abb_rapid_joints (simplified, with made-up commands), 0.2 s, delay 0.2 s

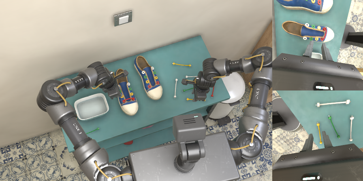R joints 93 36 -124 113 -54 -9 85, 452 -245 864, 2 9 -100, 98 -20 0, 31. L joints 99 27 -118 101 -47 8 76, 529 130 943, 1 -31 -95, -100 -3 0, 28. Torso joints 783. Base. Camera -175 261 2674, 37 -11 -92, -23 -97 3
T_ROB_R: MoveAbsJ [93.5,36.1,-124.1,113.2,-53.7,-8.8,84.5], v10, fine, tool0;
T_ROB_R: g_MoveTo 31.3;
T_ROB_L: MoveAbsJ [99.0,26.9,-117.8,101.0,-47.5,8.1,76.2], v10, fine, tool0;
T_ROB_L: g_MoveTo 28.1;
Set_torso [783.0];
Set_base [0.0,0.0,0.0];

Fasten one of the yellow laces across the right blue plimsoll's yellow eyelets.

T_ROB_R: MoveAbsJ [92.9,41.5,-124.5,113.7,-58.9,-10.6,84.1], v150, fine, tool0;
T_ROB_L: MoveAbsJ [99.4,27.1,-117.7,101.3,-47.6,8.3,76.3], v10, fine, tool0;
Set_torso [778.8];
